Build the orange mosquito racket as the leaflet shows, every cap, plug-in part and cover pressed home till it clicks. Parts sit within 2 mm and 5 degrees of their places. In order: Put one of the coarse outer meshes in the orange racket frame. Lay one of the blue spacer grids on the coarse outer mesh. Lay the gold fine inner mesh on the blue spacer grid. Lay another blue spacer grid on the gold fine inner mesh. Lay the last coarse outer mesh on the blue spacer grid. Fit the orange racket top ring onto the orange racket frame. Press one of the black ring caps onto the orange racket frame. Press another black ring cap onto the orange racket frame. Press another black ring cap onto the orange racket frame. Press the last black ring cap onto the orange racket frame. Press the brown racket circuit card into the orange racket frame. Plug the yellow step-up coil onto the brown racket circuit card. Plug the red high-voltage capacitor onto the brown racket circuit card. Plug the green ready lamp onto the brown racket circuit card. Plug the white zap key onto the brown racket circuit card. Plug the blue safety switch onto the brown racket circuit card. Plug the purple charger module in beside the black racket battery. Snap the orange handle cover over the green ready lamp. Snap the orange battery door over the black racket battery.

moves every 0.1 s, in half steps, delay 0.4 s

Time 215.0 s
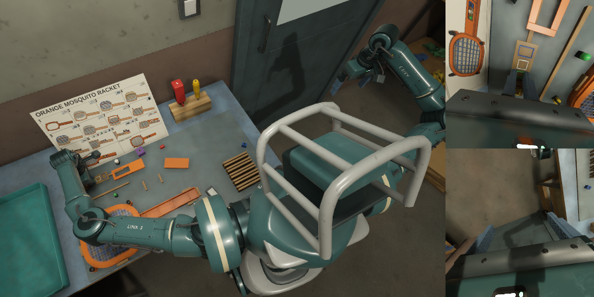C563 R623671400500600499405500467110e671646353 L376744331500600499551499414015e424672277

L589490461
L595504458
L598506457500502497500
L596506459
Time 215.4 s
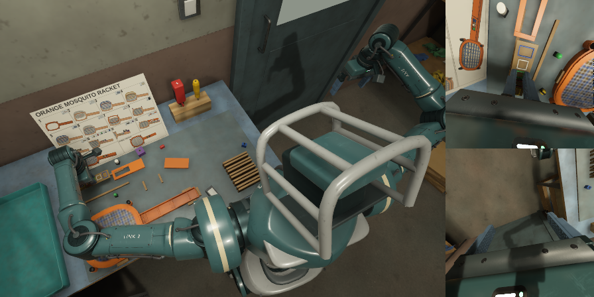C563 R623671400500600499405500467110e671646353 L384732328499600500551500414015e424667268

L598506457
L595506458
L595506458
L593506459
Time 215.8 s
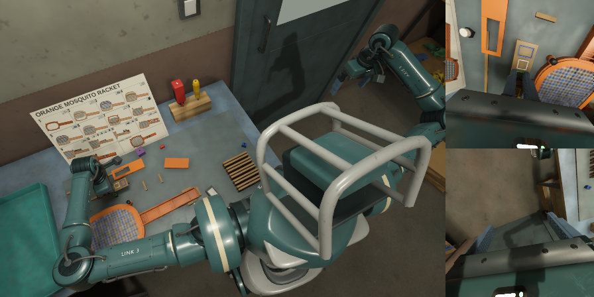C563 R623671400501600499405500467110e671646353 L404732319499600500550500413015e426662252

L595508458498502499500e515488466
L589508461
L584510465
L558522475
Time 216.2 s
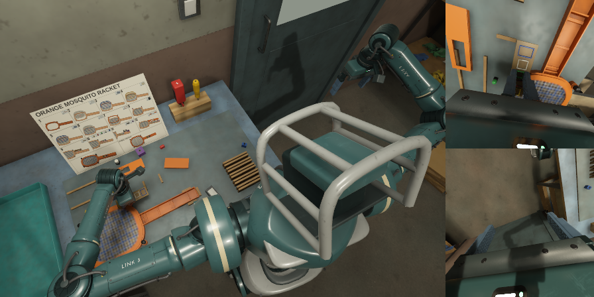C563 R623671400501600499405500467110e671646353 L425733311499600500550500413015e429657241

L532528485
L513520493
hold
hold
